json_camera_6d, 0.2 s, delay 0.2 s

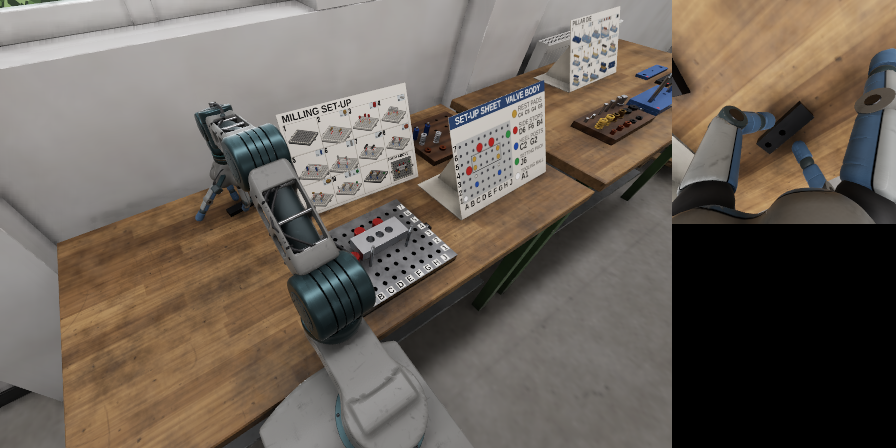R -293 -70 936, 0 66 75, -66 -56 50, 40, tips 0 -29 158, 125 0 137, 0 29 158, -125 0 137. Base. Head -31 49. Camera 1545, 0 -66 -75
{"arm": {"position": [-0.293, -0.070, 0.936], "rotation": [-0.753, 0.495, -0.434, -0.658, -0.564, 0.499], "gripper": 0.040, "thumb": [0.000, -0.029, 0.158], "index": [0.125, 0.000, 0.137], "middle": [0.000, 0.029, 0.158], "ring": [-0.125, 0.000, 0.137]}, "base": [0.000, 0.000, 0.000], "head": [-0.545, 0.848]}

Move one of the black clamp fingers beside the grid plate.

{"arm": {"position": [-0.292, -0.063, 0.946], "rotation": [-0.759, 0.490, -0.429, -0.651, -0.568, 0.503], "gripper": 0.039, "thumb": [0.000, -0.029, 0.158], "index": [0.124, 0.000, 0.138], "middle": [0.000, 0.029, 0.158], "ring": [-0.124, 0.000, 0.137]}, "base": [0.000, 0.000, 0.000], "head": [-0.543, 0.847]}
